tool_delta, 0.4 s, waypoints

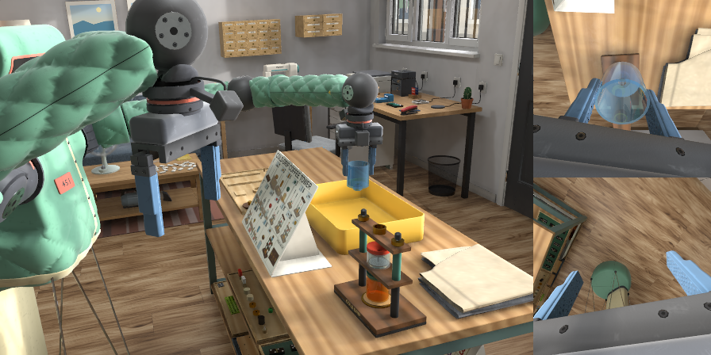R -110 223 564, 0 100 0, -45 0 -89, 110. L 221 406 1231, -1 100 0, 100 1 5, 57. Base. Camera 742, -1 32 95, 100 5 0

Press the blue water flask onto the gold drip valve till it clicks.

R500500500 L407518512499500500490
